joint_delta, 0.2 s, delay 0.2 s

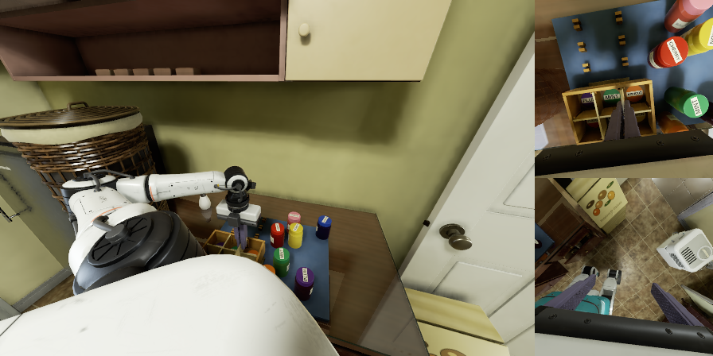R joints 151 52 -111 118 -45 99 -117, 303 -218 393, 0 0 -100, 0 -100 0, 128. L joints 104 122 -113 125 -102 86 -126, 209 510 81, 0 0 -100, 76 -65 0, 3. Torso joints 361. Base. Head 65 29. Camera 108 83 582, 37 79 -48, 91 -42 0

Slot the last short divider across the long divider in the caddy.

R499499500500500499500500 L497500493501495490502497 B500500500 E499500
